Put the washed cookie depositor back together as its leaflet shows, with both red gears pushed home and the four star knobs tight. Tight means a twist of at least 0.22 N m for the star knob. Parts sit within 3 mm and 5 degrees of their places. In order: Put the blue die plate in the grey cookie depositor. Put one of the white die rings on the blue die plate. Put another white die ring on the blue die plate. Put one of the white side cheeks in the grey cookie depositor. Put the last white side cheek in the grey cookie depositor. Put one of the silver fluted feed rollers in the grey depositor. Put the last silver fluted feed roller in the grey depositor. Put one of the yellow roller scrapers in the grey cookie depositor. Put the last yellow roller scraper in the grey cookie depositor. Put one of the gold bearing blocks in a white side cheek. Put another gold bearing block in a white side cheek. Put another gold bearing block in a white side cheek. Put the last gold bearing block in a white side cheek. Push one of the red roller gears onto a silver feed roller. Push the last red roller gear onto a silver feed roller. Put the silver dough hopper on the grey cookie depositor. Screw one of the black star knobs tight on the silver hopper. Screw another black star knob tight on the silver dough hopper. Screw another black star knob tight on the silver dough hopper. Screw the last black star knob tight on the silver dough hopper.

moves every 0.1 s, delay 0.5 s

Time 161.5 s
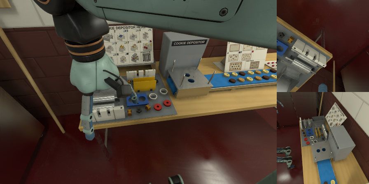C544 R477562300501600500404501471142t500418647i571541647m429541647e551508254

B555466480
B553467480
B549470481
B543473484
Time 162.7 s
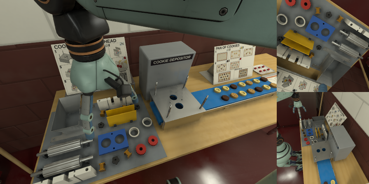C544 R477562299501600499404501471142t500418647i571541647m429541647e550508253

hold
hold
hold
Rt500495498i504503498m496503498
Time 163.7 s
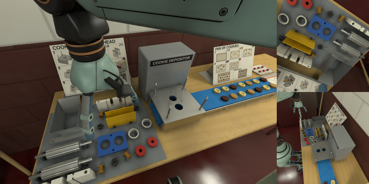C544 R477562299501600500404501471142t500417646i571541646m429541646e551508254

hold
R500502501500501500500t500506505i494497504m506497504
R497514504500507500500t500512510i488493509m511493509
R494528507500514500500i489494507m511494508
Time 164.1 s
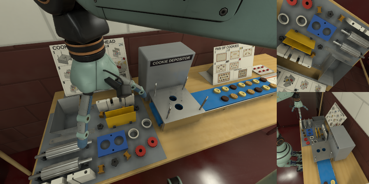C544 R477562299501600500404501471142t500392629i592554632m408554632e551508254

R492540510500522500500t500513510i491495507m510494508
R491548512500528500500t500512508i493496505m507496505
R490554513501532500500t500507505m505497504
R489557514501533501500t500503502i494497504m505497503
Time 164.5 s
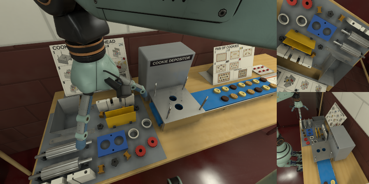C544 R477563300501600500404501473142t500394630i593553631m409552632e551508255

R489557514501531501500t500502501i496497503
R490558514500531501500t500502501i496498503
R490558514500531501500i496498502m505497503
R489558514501531500500t500510504i486492506m516491507
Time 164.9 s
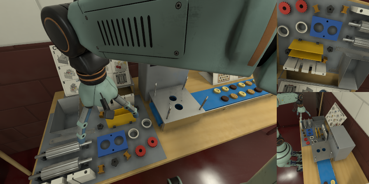C544 R474582304501600499400502508142t500410642i581547639m421546641e546509257

R489558514501531500500t500502501i495497503m503498502
R489557513501529501500t500498499i502501499m496502498
R491552512501526501500t500495498m491505496
R493548510501524501500
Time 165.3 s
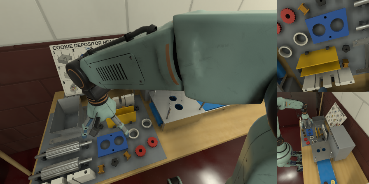C544 R469607310501600499415502553142t500413643i577544643m425544643e536511264

R495540507501518501500
R497534504501513501500
R499524502501507501500
R500516500
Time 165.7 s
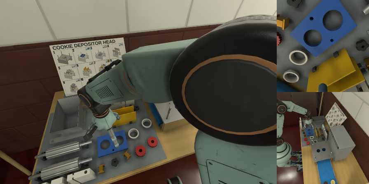C544 R465632316502600499447502585142t500415644i572541645m429541646e523518274

R500508500500500500500
hold
hold
hold
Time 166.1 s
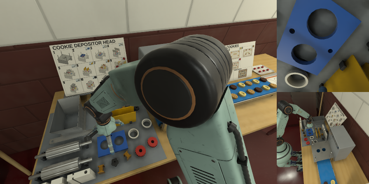C544 R463649318501600500470501595142t500413644i575543644m425543644e514525282

R502499501
hold
R502504501
R501510500
R500512500
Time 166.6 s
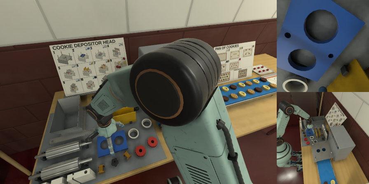C544 R463652318501600500471500596142t500413644i575543644m425543644e512527284

R499510500
R500505500
hold
hold
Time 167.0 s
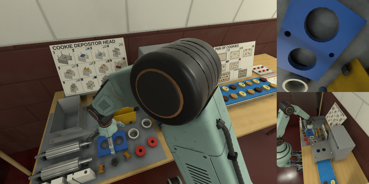C544 R464653319501600500471500596142t500413644i575543644m425543644e512527284

hold
Rt500507502i491495503m507496502
Rt500508503i490494504m508495503
Rt500508503i490494503m508495503
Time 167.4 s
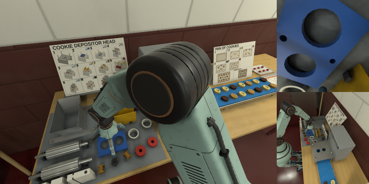C544 R464657319501600500471500596142t500413644i575543644m425543644e511529286

Rt500506502i492495502m508496502
Rt500503501i494496501m506497501
Rt500502500i493496500m505497500
Ri493495501m505496500
Ri492493501m505495501
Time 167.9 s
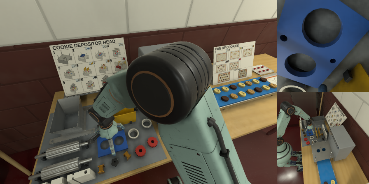C544 R464656319501600500471500596142t500419646i567539646m431540646e511529286

Ri492491501m507494501
Ri491490501m508492501
Ri491489501m508492501
hold
hold
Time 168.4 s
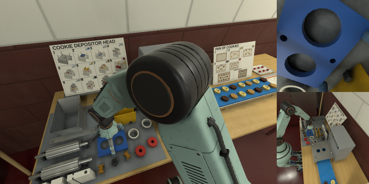C544 R464656319501600500471500596132t500419646i560536647m438536647e511529286

R500496500
R500491500
R500482500
R502473502500502500500
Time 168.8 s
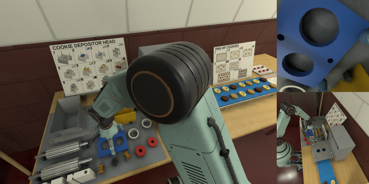C544 R464657319501600500471500596127t500416644i556532647m443532647e511529286

R513468507500507500500
R525468513499511500500
R534465519499514500500
R540462522500514500500
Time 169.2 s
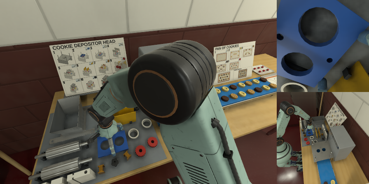C544 R464654319501600500471500596126t500415644i556532647m445531648e511528285

R543462523500514499500
R544464524500515499500
R544466525500515499500
R545467525500515499500
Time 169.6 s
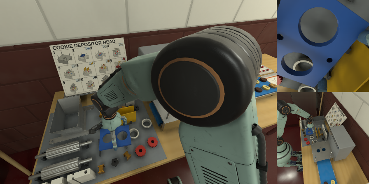C544 R471641323500600500482500598125t500415644i556532647m445531648e519522281

R546469526500516499500
R547471527500517499500
R548474529500518499500
R550477530500520499500
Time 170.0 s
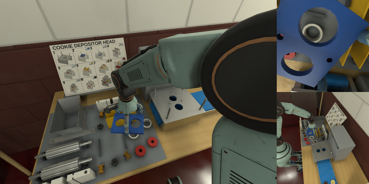C544 R490624333500600500505500600125t500415644i556532647m445531648e532516275

R552483530500521499500
R553489530500523499500
R554498530500524499500
R554507529500526499500
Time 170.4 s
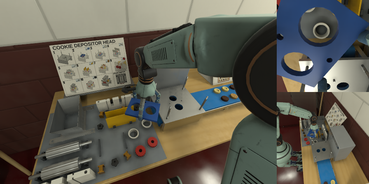C544 R509611344500600500529500596125t500415644i555532647m445531648e539513271

R552519526500527499500
R548530522500527499500
R539536517500524499500
R531538511500522499500
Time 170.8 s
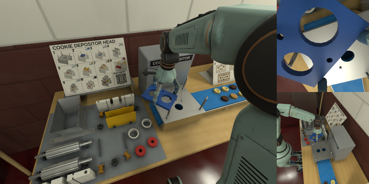C544 R532605357500600499558501582125t500415644i555532647m445531648e543514275

R521535506501518500500
R513530502501514500500
R506524501500508500500
R501517500500503500500
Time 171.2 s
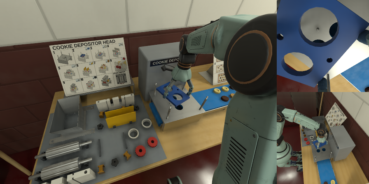C544 R553614367499600498585501553125t500415644i555532647m445531648e547519286

R500509500
R500502500
hold
hold
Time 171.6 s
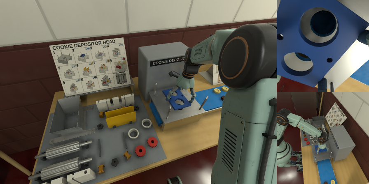C544 R561628369499600499595501531125t500415644i555532647m445531648e550524294

R503500499500499499500
R507500498500499498500
R505501499
R502502500
R500503500
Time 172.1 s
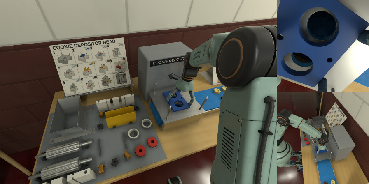C544 R561632369499600499596501529125t500415644i555532647m445531648e551525296

R500503500
R500503500
R500503500
R500503500i497499499m502500499
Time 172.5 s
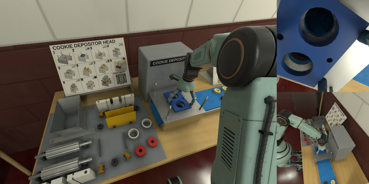C544 R563632369501600499595499530125t500415644i555532647m445531648e551525296

R500503500i496499499m502502498
R500503500i496500498m501503497
Ri496497499m500502497
R501501500i496495499m500500499
